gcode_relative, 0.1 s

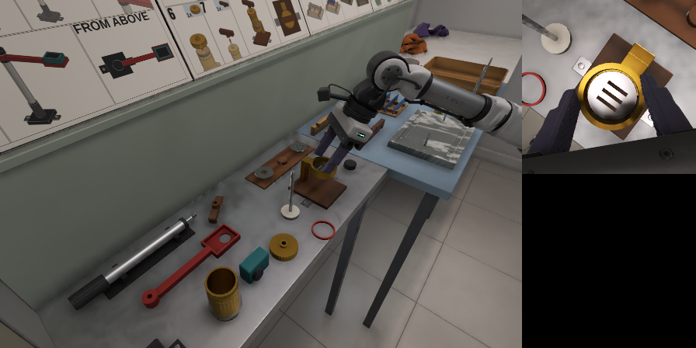R 748 -188 100, 35 27 -90, 60 -80 0, 58. Camera 600 351 501, 40 -66 -63, -86 -50 -2

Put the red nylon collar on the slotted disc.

G91 G1 X-0.4 Y1.6 Z5.7 A-0.5 B0.4 C0.0 S65.1
